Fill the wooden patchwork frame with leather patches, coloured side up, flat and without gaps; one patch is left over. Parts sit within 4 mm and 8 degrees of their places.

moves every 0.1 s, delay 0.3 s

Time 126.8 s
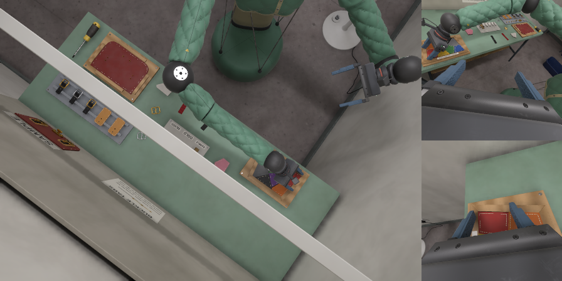C586 R600808228562565458444500417075e472741332 L617742316417554484477493597110e717816368

R475467517500511500500
R465477525501516500500e478459514
R459488529501518501500e470481515
R457495531501519501500e465498515
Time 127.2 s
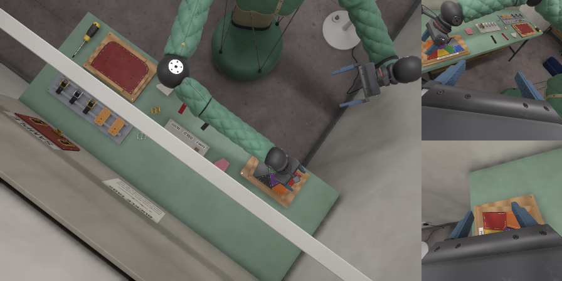C586 R596795230560565454439500421084e468732334 L617742316417554484477493597110e717816368

R456500530501520500500e467506514
R457499529500520500500e469507514
R458499530501519500500e472506514
R457499531501519500500e474505514
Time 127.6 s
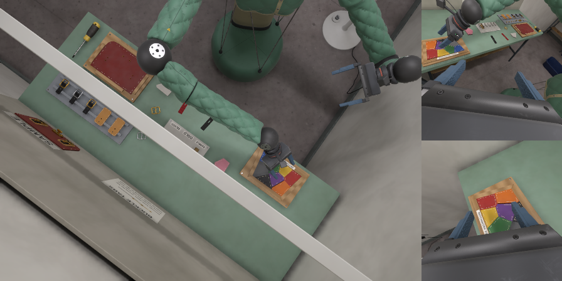C586 R581791241547566442422500437084e454719342 L617742317417554484477493597110e717816368

R457499530501519501500e478503513
R456500531501520501500e477503514
R457500531501520500500e480504513
R456500531501520500500e480502514
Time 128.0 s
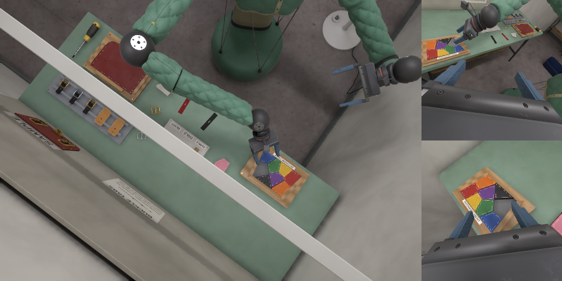C586 R564790253530566431408501461084e440720350 L617742316417554484477493597110e717816368

R457499531501519501500e482502513
R456500531502519501500e483502513
R456501531502520500500e484502513
R455500532501520500500e484502514
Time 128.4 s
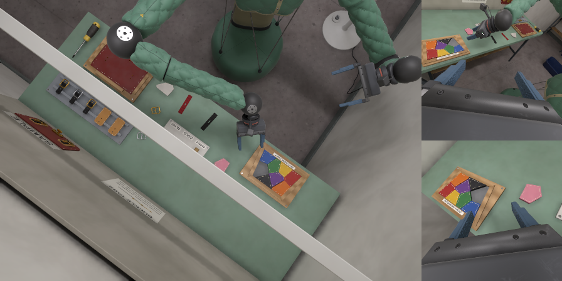C586 R543790268506567426400501492084e429720357 L617742316417554484477493597110e717816368

R457500531501520500500e485504513
R456500532502520500500e485503514
R456501532502520500500e484503515
R456500532502520500500e485503515
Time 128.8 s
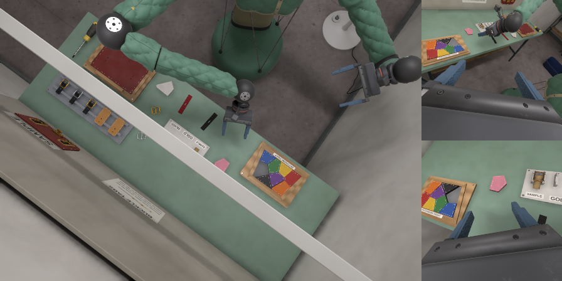C586 R525790281486568428402501520084e421720364 L617742316417554484477493597110e717816368

R455500533502520500500e484502517
R455500533501520500500e487496517
R456500533501520500500e486496518
R456500533502520500500e485501519
